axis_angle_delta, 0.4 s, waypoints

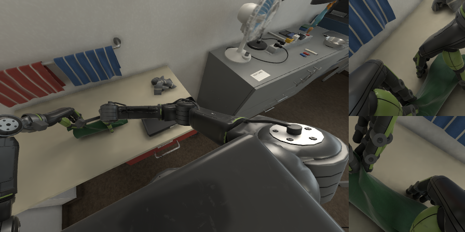R 518 158 798, 1 23 -97, 99 14 4, 93, tips 15 -7 124, 21 101 126, 4 101 125, -13 101 122, -28 99 105. L 516 247 863, -5 -22 -97, -83 55 -8, 0, tips 16 -33 125, 21 -47 124, 5 -47 126, -13 -47 121, -28 -49 109. Base. Head -26 57. Camera 86 -28 1348, 48 -24 -84, -44 -90 0

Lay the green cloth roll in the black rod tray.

right position: 0.0 0.0 -0.2; gripper: 9.4; thumb: 0.0 -0.1 0.0; index: 0.0 0.0 0.0; middle: 0.0 0.0 0.0; ring: 0.0 0.0 0.0; little: 0.0 0.2 0.0
left position: 0.0 0.0 0.1; rotation: 0.35 0.82 -0.45 0.1; thumb: 0.3 -3.5 -1.7; index: -0.3 1.8 -0.9; middle: 0.0 0.9 -0.6; ring: 0.0 0.0 0.0; little: 0.0 0.0 0.0
base: 0.0 0.0 0.0
